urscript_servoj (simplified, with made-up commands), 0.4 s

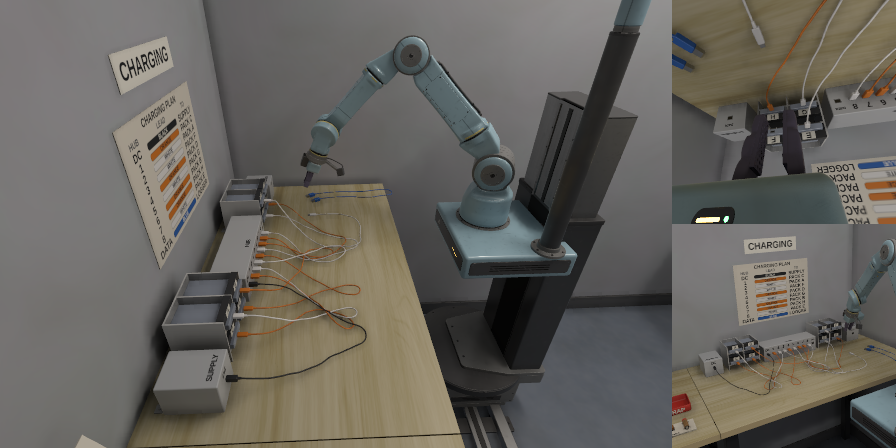R joints 23 37 13 102 -12 23 -17, 632 -122 145, 38 1 -92, -4 100 0, 18. Torso joints 527. Base. Camera 555 1024 707, -1 -84 -54, -100 3 -2
servoj([0.4084, 0.6483, 0.2328, 1.7879, -0.2021, 0.3967, -0.2970])
rq_move(190)
set_torso([0.527])
set_base([0.000, 0.000, 0.0000])

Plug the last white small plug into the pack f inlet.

servoj([0.5226, 0.6219, 0.2777, 1.9827, -0.1731, 0.2271, -0.3368])
set_base([0.000, 0.000, 0.0001])
